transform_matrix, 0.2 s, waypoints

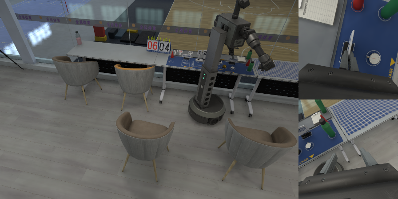R 420 -312 961, 53 47 -71, 67 -74 0, 72. L 399 200 840, 36 -20 -91, -49 -87 0, 4. Base. Camera -1506 -1819 2269, 22 71 -67, 96 -29 0
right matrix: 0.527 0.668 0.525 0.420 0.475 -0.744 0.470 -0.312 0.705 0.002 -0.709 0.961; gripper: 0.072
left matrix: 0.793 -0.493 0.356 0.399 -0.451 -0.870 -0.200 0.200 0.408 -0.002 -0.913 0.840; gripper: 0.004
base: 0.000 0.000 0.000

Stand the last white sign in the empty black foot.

right matrix: 0.527 0.668 0.526 0.420 0.475 -0.744 0.470 -0.312 0.705 0.002 -0.709 0.961
left matrix: 0.794 -0.493 0.356 0.397 -0.451 -0.870 -0.200 0.199 0.408 -0.002 -0.913 0.837; gripper: 0.000
